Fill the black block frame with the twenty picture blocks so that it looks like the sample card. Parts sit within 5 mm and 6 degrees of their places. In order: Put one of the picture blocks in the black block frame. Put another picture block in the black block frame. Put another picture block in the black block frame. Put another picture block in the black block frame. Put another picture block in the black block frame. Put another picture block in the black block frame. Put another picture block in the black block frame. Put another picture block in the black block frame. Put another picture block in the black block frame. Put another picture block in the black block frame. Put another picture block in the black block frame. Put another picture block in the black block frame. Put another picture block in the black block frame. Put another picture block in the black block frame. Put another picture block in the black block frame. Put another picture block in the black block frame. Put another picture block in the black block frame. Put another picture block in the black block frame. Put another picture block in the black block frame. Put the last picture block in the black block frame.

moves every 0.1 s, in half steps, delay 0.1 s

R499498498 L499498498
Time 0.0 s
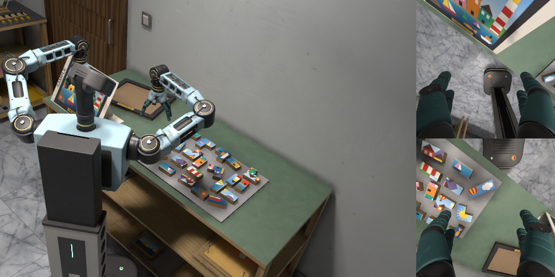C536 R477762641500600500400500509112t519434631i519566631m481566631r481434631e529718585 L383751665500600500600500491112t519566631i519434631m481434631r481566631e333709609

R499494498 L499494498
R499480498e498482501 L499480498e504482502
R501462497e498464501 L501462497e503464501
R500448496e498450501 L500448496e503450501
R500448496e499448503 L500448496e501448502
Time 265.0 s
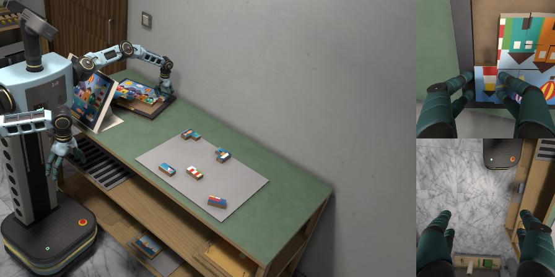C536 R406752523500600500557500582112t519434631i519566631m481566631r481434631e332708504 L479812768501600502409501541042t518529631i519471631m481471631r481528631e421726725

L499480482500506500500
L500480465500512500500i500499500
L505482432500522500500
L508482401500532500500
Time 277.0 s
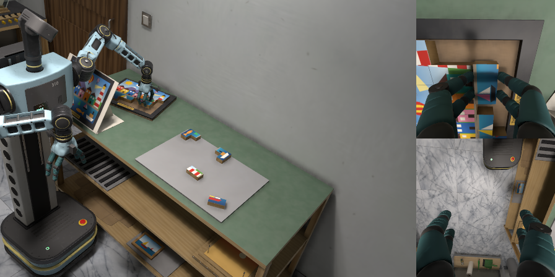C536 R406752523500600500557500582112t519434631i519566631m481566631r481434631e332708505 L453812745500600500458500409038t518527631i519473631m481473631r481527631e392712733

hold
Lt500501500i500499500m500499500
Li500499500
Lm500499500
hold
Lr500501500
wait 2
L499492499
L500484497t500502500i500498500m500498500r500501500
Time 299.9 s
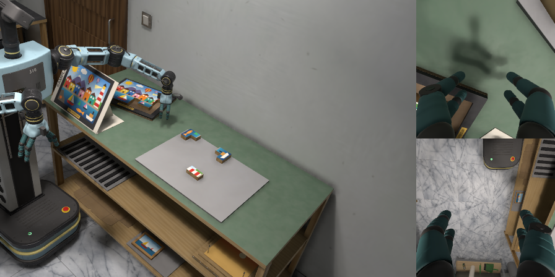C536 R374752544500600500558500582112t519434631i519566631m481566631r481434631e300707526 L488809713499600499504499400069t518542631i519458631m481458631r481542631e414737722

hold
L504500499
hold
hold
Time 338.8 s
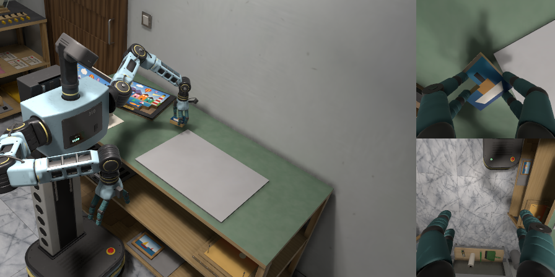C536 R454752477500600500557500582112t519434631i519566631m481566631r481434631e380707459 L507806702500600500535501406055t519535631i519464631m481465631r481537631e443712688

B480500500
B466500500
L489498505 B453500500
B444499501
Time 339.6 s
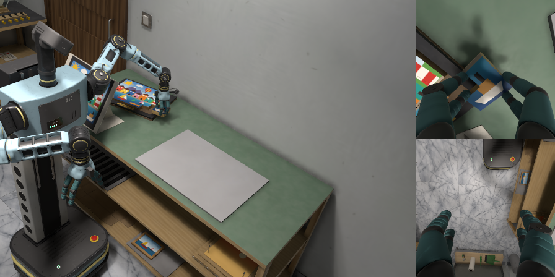C536 R422752500500600500557500582112t519434631i519566631m481566631r481434631e349707481 L475806724500600500535500406055t519535631i519464631m481465631r481537631e411712710

Lt499492499i501513498m501513498r501486498 B454500501
Li501513498m501513498r501485498 B466500500
Li501513498m501513498r501485498 B480500500
Li501513498m501513498r501486498
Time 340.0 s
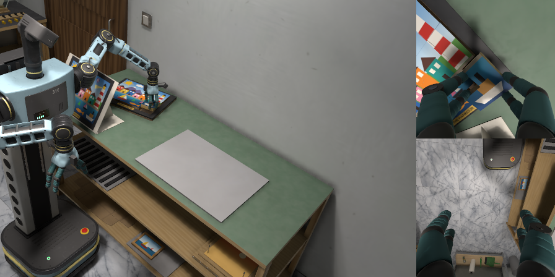C536 R409751509500600500557500582112t519434631i519566631m481566631r481434631e336707490 L462806734501600500535499406055t519535631i519464631m481465631r481536631e398712718

Li501513498m501513498r501486498
Li501513498m501513498r501486498
Li501513498m501513498r501486498
Li501513498m501513498r501486498
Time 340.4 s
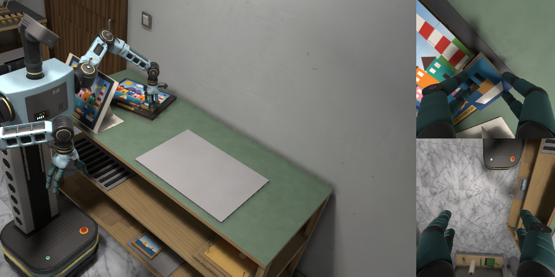C536 R411752508499600500557500582112t519434631i519566631m481566631r481434631e337707490 L463806733500600500535500407055t519535631i519464631m481465631r481536631e398712718

Li501513498m501513498r501486498
Li501513498m501513498r501486498
Li501513498m501513498r501486498
Li502513498m502513498r502486498
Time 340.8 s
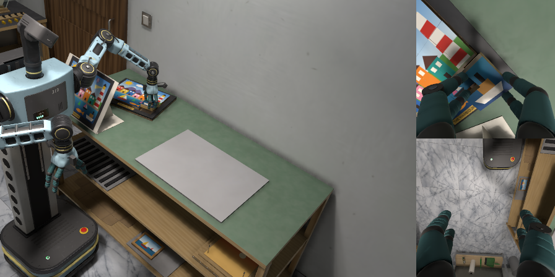C536 R410752508500600500557500582112t519434631i519566631m481566631r481434631e337707490 L463806733500600500535500407055t519535631i519464631m481465631r481536631e398712718

Li502513498m502513498r502486498
Li502513498m502513498r502486498
Li502513498m502513498r502486498
Li502513498m502513498r502486498
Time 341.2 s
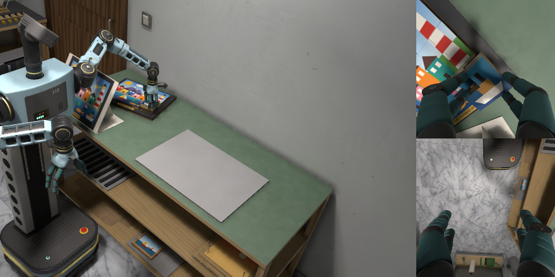C536 R410752508500600500557500582112t519434631i519566631m481566631r481434631e336707490 L462806733500600500536500407055t519535631i519464631m481465631r481536631e398712718

Li502513498m502513498r502486498
L496502498i502513498m502513498r502486498
L492506500i502513498m502513498r502486498
L489508500i502513498m502513498r502486498
L492510500i502513498m502513498r502486498
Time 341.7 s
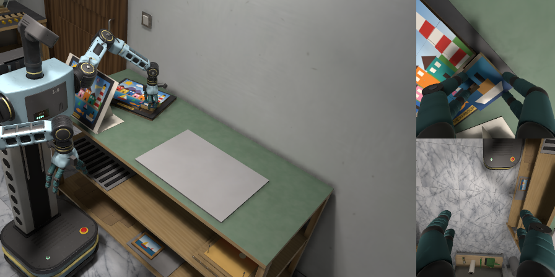C536 R410752508500600500557500582112t519434631i519566631m481566631r481434631e337707490 L462807733500600500536500407055t519535631i519464631m481465631r481536631e398712718

L494510500i502513498m502513498r502486498
L497512500i502513498m502513498r502486498
L497512500i502513498m502513498r502486498
L497514500i502513498m502513498r502486498
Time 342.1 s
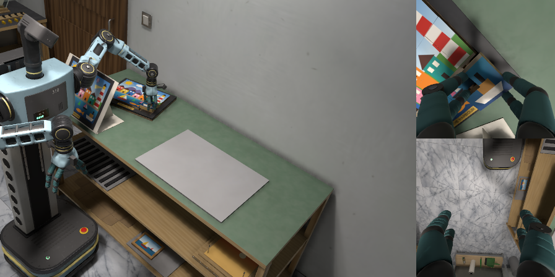C536 R410752508500600500557500582112t519434631i519566631m481566631r481434631e337707490 L462809733500600500536500407055t519535631i519464631m481465631r481536631e398713719

L496514498i502513498m502513498r502486498
L496512501i502513498m502513498r502486498
L493506504i502513498m502513498r502486498
L491502508i502513498m502513498r502486498
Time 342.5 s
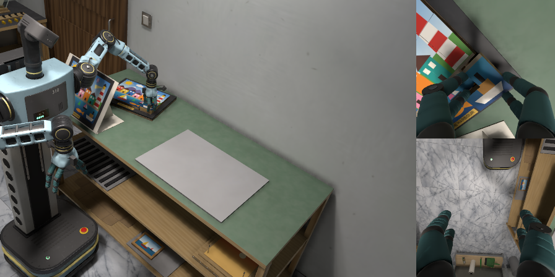C536 R410752508500600500557500582112t519434631i519566631m481566631r481434631e336707490 L461811733500600500535500407055t519535631i519464631m481465631r481536631e399714719

L488498511i502513498m502513498r502486498
L488498511i502513498m502513498r502486498
L490498510i502513498m502513498r502486498
Li502513498m502513498r502486498
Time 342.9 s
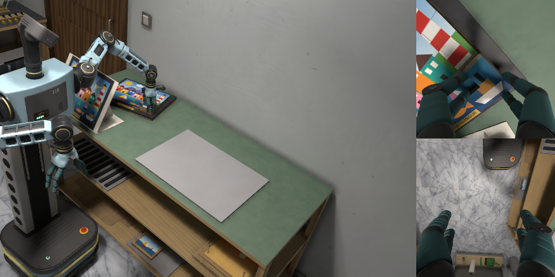C536 R410752508500600500557500582112t519434631i519566631m481566631r481434631e336707490 L460811735500600500535500406055t519535631i519464631m481465631r481537631e398714719

L496500501i502513498m502513498r502486498
Li502513498m502513498r502486498
L497500500i502513498m502513498r502486498
Li502513498m502513498r502486498
Li502513498m502513498r502486498
Li502513498m502513498r502486498
Li502513498m502513498r502486498
Li502513498m502513498r502486498
Lt499493499i502512498m502512498r502487498
Lt500497500i501505500m501505500r501494500
Lt500501500i500499500m500499500r500501500
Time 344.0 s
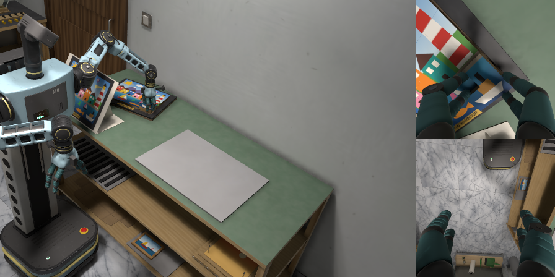C536 R410752508500600500557500582112t519434631i519566631m481566631r481434631e337707490 L460812735500600500535500406058t519537631i519463631m481463631r481539631e398714719

Lt500502500i500497500m500497500r500503500
Lt500504500i500496500m500496500r500504500
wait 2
Lm500498500r500500499
Li500499500r500499500
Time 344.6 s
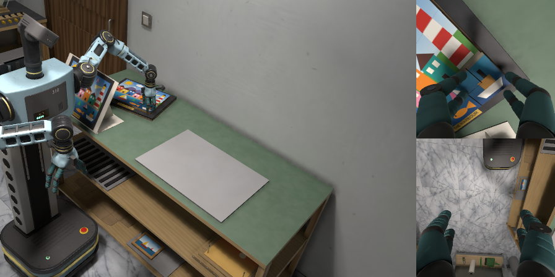C536 R410752508500600500557500582112t519434631i519566631m481566631r481434631e337707490 L460812735500600500536500407064t519540631i519460631m481460631r481540631e398714719

Lm500499500
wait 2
L499492499
L499484499t500506500i500494500m500494500r500506500
L503478494t500518500i500482500m500482500r500518500
L507474490t500522501i500478501m500478501r500522501
L519466482i500480500m500480500r500521500
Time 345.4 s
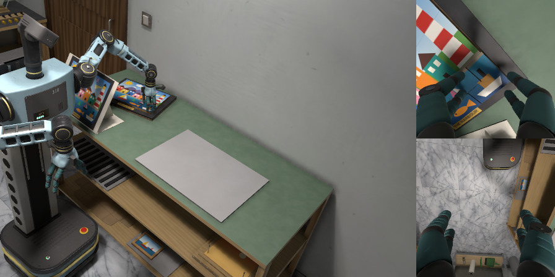C536 R410752508500600500557500582112t519434631i519566631m481566631r481434631e337707490 L460809734500600500536500407093t519556631i519446632m481446632r481554632e398713718

L529456475t500510499m500488499
L537444467t500505499i500494499r500506499
L545436460
L548430457e514496497
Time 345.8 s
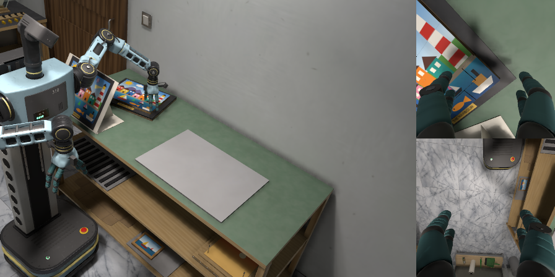C536 R410752508500600500557500582112t519434631i519566631m481566631r481434631e337707490 L466802730500600500536500407112t519566631i519435631m481435631r481566631e399710718

L549428456
L550428457
L550430457
L545434460
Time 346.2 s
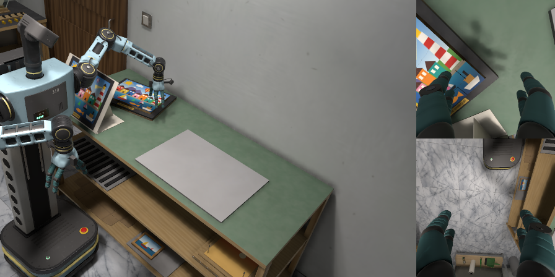C536 R410752508500600500557500582112t519434631i519566631m481566631r481434631e337707490 L473792724500600500535500406112t519567631i519434631m481434631r481566631e402710717

L539442465
L529454472
L520468481
L510480487
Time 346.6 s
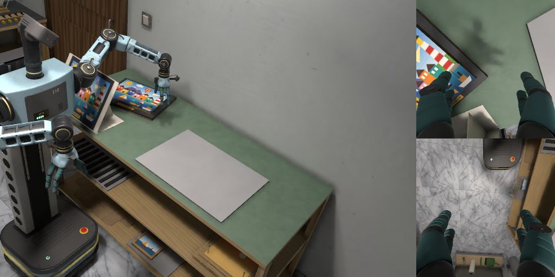C536 R410752508500600500557500582112t519434631i519566631m481566631r481434631e336707490 L480783719500600500536500407112t519567631i519434631m481434631r481566631e405709717

hold
hold
hold
hold
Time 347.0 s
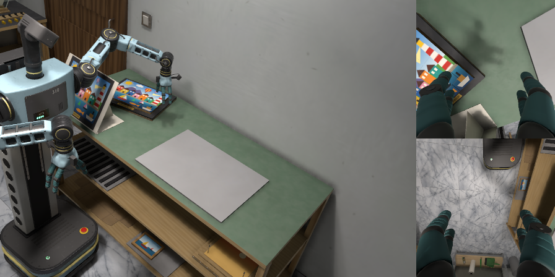C536 R410752508500600500557500582112t519434631i519566631m481566631r481434631e336707490 L481782718500600500536500407112t519567631i519434631m481434631r481566631e406709716

hold
hold
hold
hold
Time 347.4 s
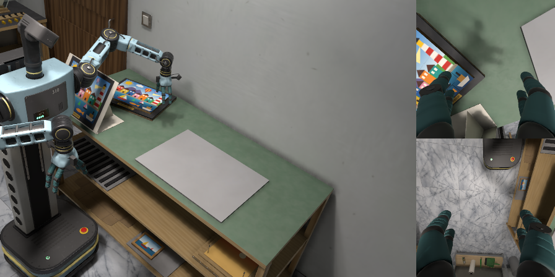C536 R410752508500600500557500582112t519434631i519566631m481566631r481434631e336707490 L481782718500600500535500407112t519567631i519434631m481434631r481566631e406710717

hold
hold
hold
hold
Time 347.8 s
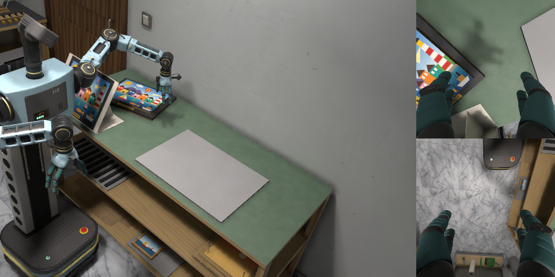C536 R410752508500600500557500582112t519434631i519566631m481566631r481434631e336707490 L481782718500600500536500407112t519567631i519434631m481434631r481566631e406710716

done
